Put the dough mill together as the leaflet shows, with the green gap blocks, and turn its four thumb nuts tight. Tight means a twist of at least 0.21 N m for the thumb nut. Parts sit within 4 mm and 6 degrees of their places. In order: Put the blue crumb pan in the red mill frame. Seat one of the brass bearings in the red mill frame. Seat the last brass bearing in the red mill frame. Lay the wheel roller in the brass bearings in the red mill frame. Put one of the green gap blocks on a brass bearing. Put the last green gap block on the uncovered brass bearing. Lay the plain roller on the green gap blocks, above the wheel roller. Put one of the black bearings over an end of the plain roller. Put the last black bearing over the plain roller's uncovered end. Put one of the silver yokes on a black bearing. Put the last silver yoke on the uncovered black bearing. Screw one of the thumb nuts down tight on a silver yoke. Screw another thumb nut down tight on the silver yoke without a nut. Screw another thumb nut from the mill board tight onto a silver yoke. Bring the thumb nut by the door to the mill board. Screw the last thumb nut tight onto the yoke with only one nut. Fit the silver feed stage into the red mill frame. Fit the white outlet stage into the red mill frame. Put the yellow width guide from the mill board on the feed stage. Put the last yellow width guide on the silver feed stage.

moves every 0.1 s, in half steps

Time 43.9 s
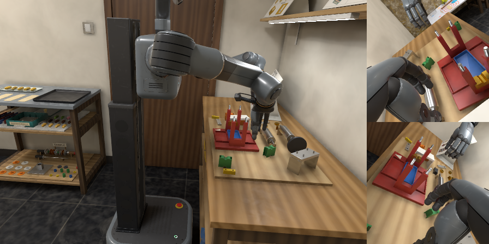C521 R573590461500600500531500595071t517503624i528590625m506590625r483590621e496514394 L600589551500600500496500600042t517482624i526424625m506424625r485423621e531560627

L606544528500488498500
L606544528500486498500
L606544528500486498500
L604544528500486498500
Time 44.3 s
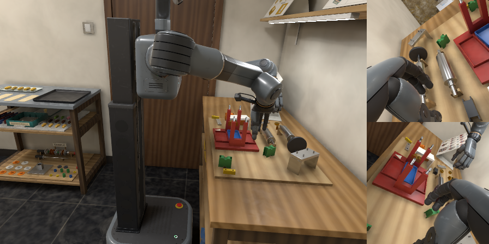C521 R573590461500600500531500595071t517503624i528590625m506590625r483590621e496514394 L623599557500600500487500599042t517482624i526424625m506424625r485423621e540560617

L600546527500488500500
L593550525500488498500
L568554518500490498500
L541556511
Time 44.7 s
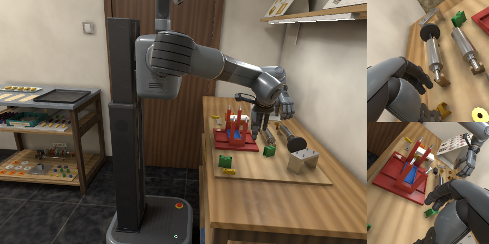C521 R574590461500600500531500595071t517503624i528590625m506590625r483590621e496514394 L639610561498600500480499598042t517482624i526424625m506424625r485423621e551557604

L517550506
L505538503
L502520500
L500506500
